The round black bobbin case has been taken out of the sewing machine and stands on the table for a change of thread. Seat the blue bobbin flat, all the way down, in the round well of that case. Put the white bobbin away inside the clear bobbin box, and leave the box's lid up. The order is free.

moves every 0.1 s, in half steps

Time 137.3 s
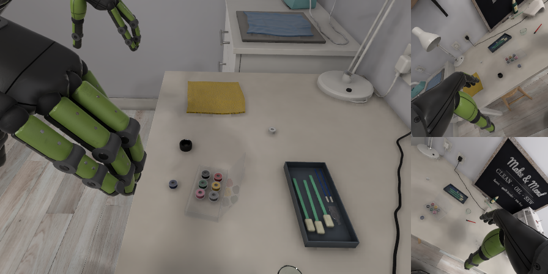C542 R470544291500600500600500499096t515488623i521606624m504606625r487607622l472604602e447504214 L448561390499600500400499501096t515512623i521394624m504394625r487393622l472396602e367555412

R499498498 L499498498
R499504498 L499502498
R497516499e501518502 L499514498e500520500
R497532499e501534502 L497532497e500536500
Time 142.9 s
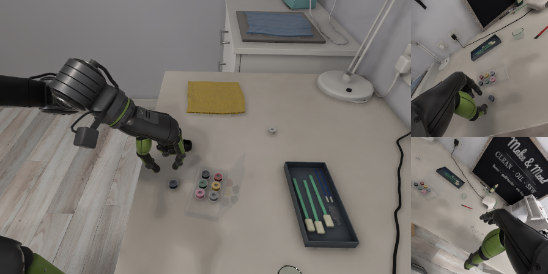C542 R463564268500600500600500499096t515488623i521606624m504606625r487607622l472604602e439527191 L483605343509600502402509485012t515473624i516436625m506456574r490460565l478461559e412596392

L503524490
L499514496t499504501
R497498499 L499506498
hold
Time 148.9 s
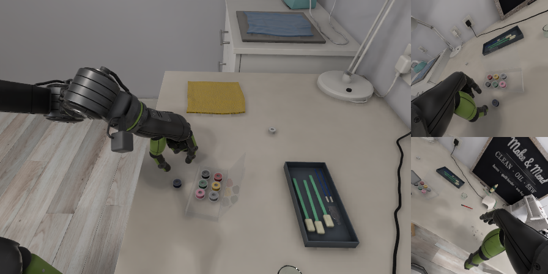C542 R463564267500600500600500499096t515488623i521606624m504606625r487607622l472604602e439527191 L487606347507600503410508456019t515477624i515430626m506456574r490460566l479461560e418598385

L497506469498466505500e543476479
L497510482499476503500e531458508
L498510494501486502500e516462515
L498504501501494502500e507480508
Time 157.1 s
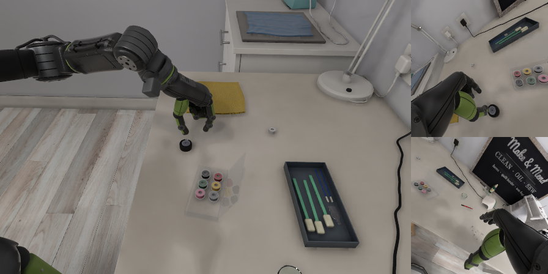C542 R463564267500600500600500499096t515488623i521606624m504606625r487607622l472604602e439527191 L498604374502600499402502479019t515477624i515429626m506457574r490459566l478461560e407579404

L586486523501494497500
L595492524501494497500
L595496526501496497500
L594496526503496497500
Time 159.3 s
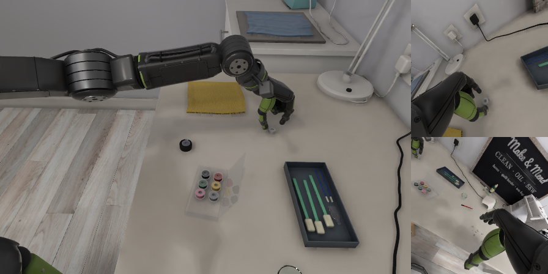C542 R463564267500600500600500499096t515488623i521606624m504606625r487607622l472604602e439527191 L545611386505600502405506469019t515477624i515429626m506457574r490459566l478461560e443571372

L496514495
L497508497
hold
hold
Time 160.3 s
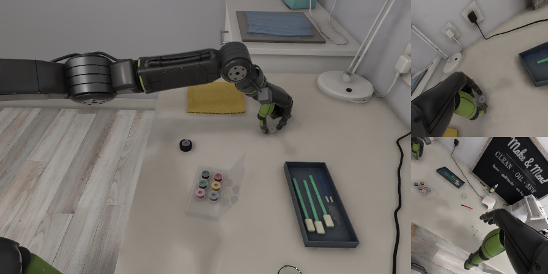C542 R463564267500600500600500499096t515488623i521606624m504606625r487607622l472604602e439527191 L545614386505600501405505469012t515472624i515434626m506457574r490459566l478461560e443572372

Li500506500
Lt500496500i501507500
Lt500498499i500504499
Lt501495499i501505498m500500498r500500498l501500498
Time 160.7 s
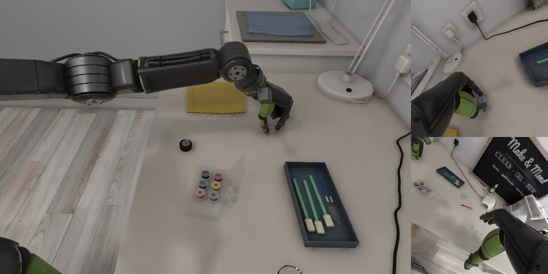C542 R463564267500600500600500499096t515488623i521606624m504606625r487607622l472604602e439527191 L545614386505600502405506469008t515470625i516439626m506457574r490459566l478461560e443572372

Lm501500497r500500497
Lt501492499i501506499l501500497
Lt500493499m500500497r500500497
hold
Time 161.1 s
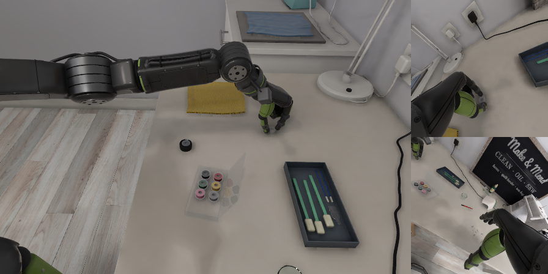C542 R463564267500600500600500499096t515488623i521606624m504606625r487607622l472604602e439527191 L545614386505600501405506469007t515469625i516439626m507457571r490460563l479461557e443572372

Lm500500497r500499498l500499498
Lt500496499i500505499m500500499l500499499
Lt500499500i500502500r500500501l500500501
Lt500501500i500499500m500500502l500501501
Lt500503500i500497500
Lt500505499i500495499m500500501
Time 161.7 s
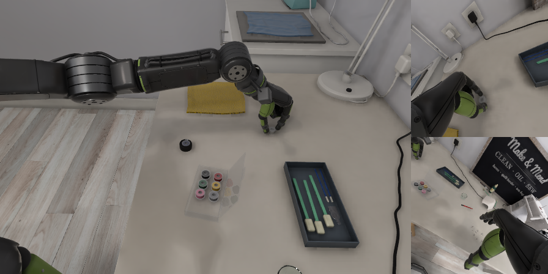C542 R463564267500600500600500499096t515488623i521606624m504606625r487607622l472604602e439527191 L545614386505600502405506469009t515471625i515437627m506457571r490459562l478461556e443572372

Lt500504500
Lt500501500m500500501r500500501l501500501
Lt500498500m500500502r500500502l501500502
Li499501500r500500502
L497498499m500500502r500500502l500500502
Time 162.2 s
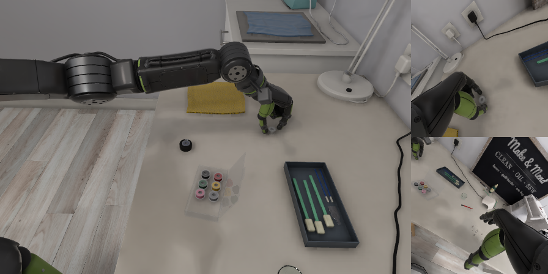C542 R463564267500600500600500499096t515488623i521606624m504606625r487607622l472604602e439527191 L545614386505600501405505469013t515473625i515433626m507457572r490460564l479461558e443573372

L497500499r500500502
hold
L499498498m500500501
hold
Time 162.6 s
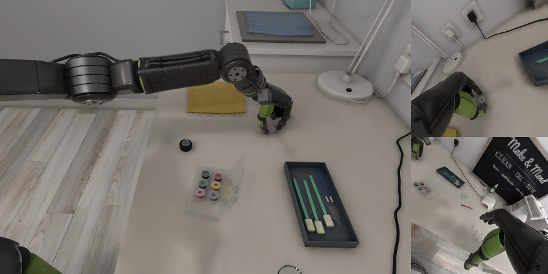C542 R463564267500600500600500499096t515488623i521606624m504606625r487607622l472604602e439527191 L545615386505600501405505469012t515472625i515434626m507457574r490460566l479461559e443573372

hold
Lt500494500i501507500
hold
Lt500494500i501507500
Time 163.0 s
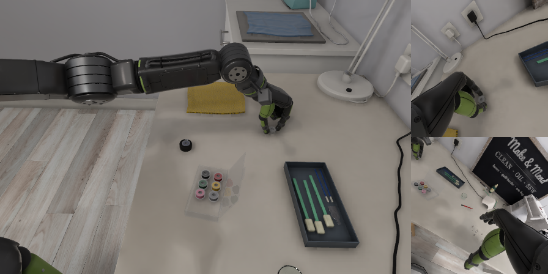C542 R463564267500600500600500499096t515488623i521606624m504606625r487607622l472604602e439527191 L545615386505600501405505469007t515469625i515438627m507457574r490460566l479461559e443573372

Lt501497499i501505499
Lt501495498i501507498m500500498r500500498l500500498
L497498499m500500497r500500497
Li501505498m500500497l501500497
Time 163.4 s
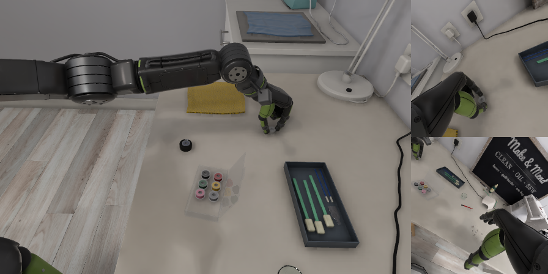C542 R463564267500600500600500499096t515488623i521606624m504606625r487607622l472604602e439527191 L545615386505600501405505469007t515470625i516439626m507457572r490460564l478461558e443573372

Lm500500497r500500497l501499498
hold
L497494499
L497480499t500495499m500500498r500499499l500500499
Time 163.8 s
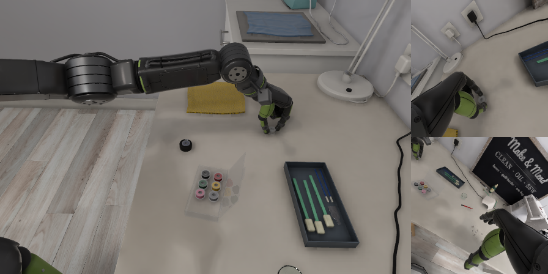C542 R463564267500600500600500499096t515488623i521606624m504606625r487607622l472604602e439527191 L545614386505600502405505469007t515470625i516439626m507456570r490459562l479460556e443573372

L497462499
L497442497
L495426493
L485414482501500502500e499470513
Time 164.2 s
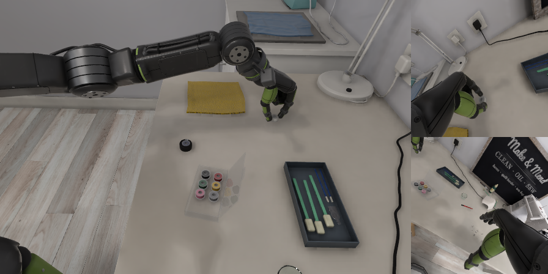C542 R463564267500600500600500499096t515488623i521606624m504606625r487607622l472604602e439527191 L544602385505600502405506469007t515470625i516439626m507456568r490459561l479460555e443569373

L472414466e493480522
L455436444499500503500e485502527
L444462425
L436484417500500504500
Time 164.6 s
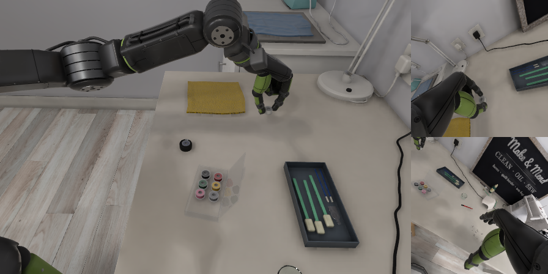C542 R463564267500600500600500499096t515488623i521606624m504606625r487607622l472604602e439527191 L535590373505600502405505468007t515470625i516439626m507456568r490459561l479460555e440569379

L433496414
L432500412
L432500412497500503500
L433500414498500505500
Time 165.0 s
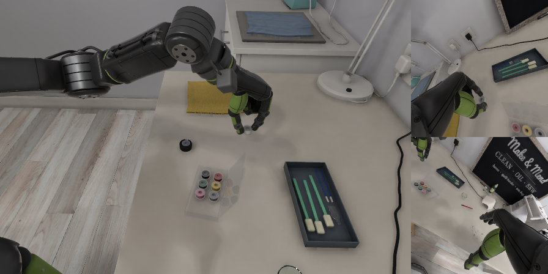C542 R463564267500600500600500499096t515488623i521606624m504606625r487607622l472604602e439527191 L521590355504600501405504468007t515470625i516439626m507456568r490459561l479460555e436575381

L435500414
L435500414
L435504414e506514483
L440514420500500504500
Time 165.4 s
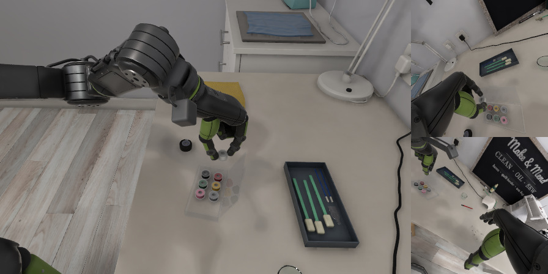C542 R463564267500600500600500499096t515488623i521606624m504606625r487607622l472604602e439527191 L508590337503600501405503468007t515470625i516439626m507456568r490459561l479460555e437579379

L446524433
L461540448
L475548467499500503500
L485550484
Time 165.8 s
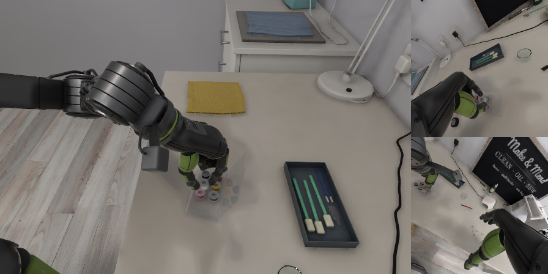C542 R463564267500600500600500499096t515488623i521606624m504606625r487607622l472604602e439527191 L501599328501600501405501467007t515470625i516439626m507456568r490459561l479460555e436585375

L493542494499500503500
L497532499
L499522498
L499510498
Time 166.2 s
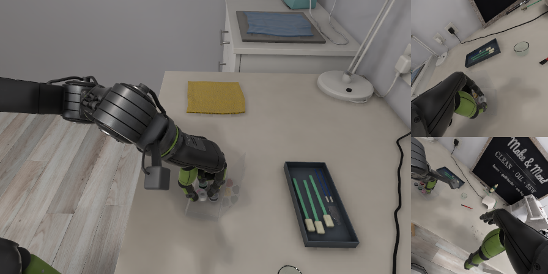C542 R463564267500600500600500499096t515488623i521606624m504606625r487607622l472604602e439527191 L500606328500600500405500467007t515470625i516439626m507456568r490459561l479460555e434588375

hold
hold
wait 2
L497510499500502500500
L497522499t501494499i500504499
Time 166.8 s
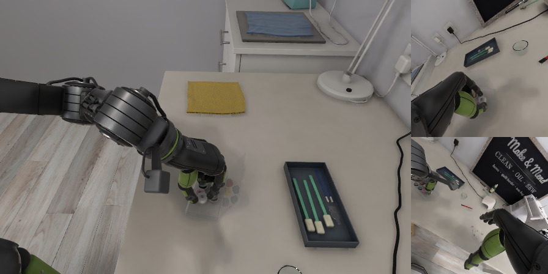C542 R463564267500600500600500499096t515488623i521606624m504606625r487607622l472604602e439527191 L500608327500600500405500468007t515470625i516439626m507456568r490459561l479460555e434589376

L499526498500502500500
L500524500499502498500
L498520501
L498512501
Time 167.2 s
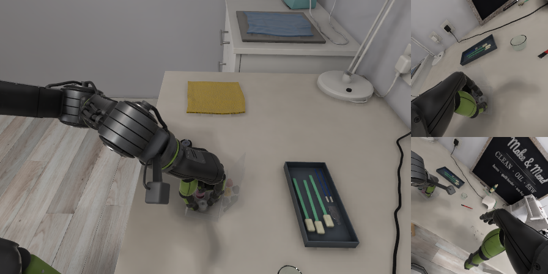C542 R463564267500600500600500499096t515488623i521606624m504606625r487607622l472604602e439527191 L500613328500600500405500469007t516469625i515439626m507456568r490459561l479460555e432591376

L497506499
hold
hold
hold
Lt500497499i500503499
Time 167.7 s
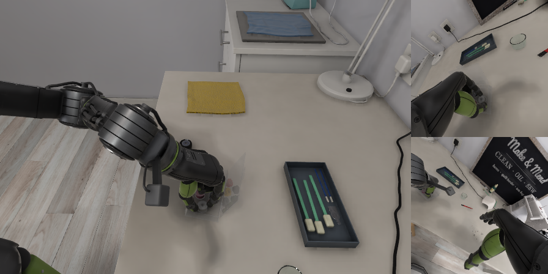C542 R463564267500600500600500499096t515488623i521606624m504606625r487607622l472604602e439527191 L500613327500600500405500469007t516469625i515439626m507456568r490459561l479460555e431592376

Lt499500500i500501500
Lt500502500i500498500
Lt500504500i500496500
Lt500505500i500494500m500500502r500500501l500500501
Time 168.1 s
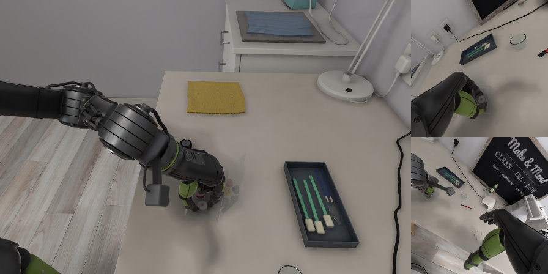C542 R463564267500600500600500499096t515488623i521606624m504606625r487607622l472604602e439527191 L500613327500600500405500469010t516471625i515437626m507456568r490459561l479460555e431592376

Lt500502500i500496500r500500502l500500502
Lm500499503l500501503
Lm500500502r500500502
L500490500m499500502r500500502l500500502
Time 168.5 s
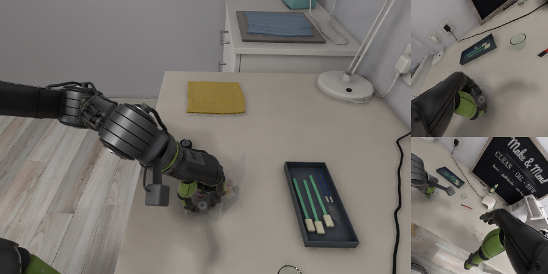C542 R463564267500600500600500499096t515488623i521606624m504606625r487607622l472604602e439527191 L500613327500600500405500469014t516473625i515433626m507456571r490459563l478461558e431592376

L500476500t499499500m499500502
L497458499m500500502r500500502
L497440499i500501499m500500502r500501501l501500501e521470498
L499424498r500501501
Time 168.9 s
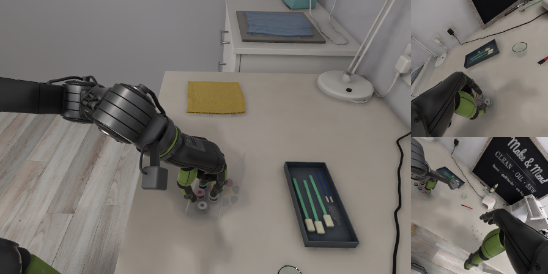C542 R463564267500600500600500499096t515488623i521606624m504606625r487607622l472604602e439527191 L501603327501600500405501469013t515473625i516433625m506456574r490459565l479461559e434588376

L498410501
L489410500i499500500e526450496
L475422501e518440513
L462440502e506444526
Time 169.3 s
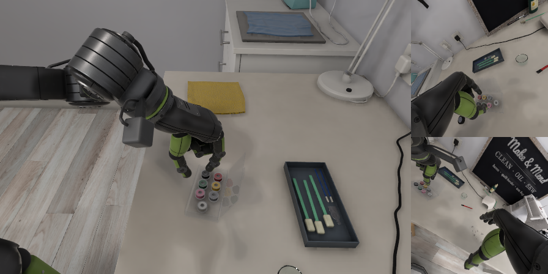C542 R463564267500600500600500499096t515488623i521606624m504606625r487607622l472604602e439527191 L497586328501600500405501469013t515473625i515433625m506456574r490460566l479461560e439578376

L455458504e496454529
L454474503e493466526
L460482502e491472523
L473488502499500503500e494476517
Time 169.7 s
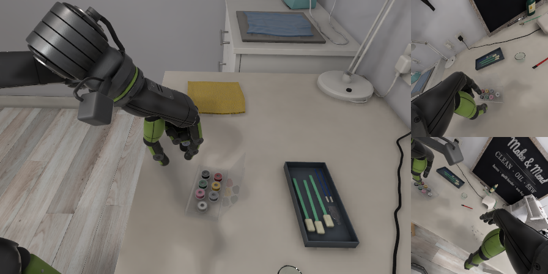C542 R463564267500600500600500499096t515488623i521606624m504606625r487607622l472604602e439527191 L489581328501600500405501469013t515473625i515433625m506456574r490460566l479461560e438570382

hold
L496498500
hold
hold
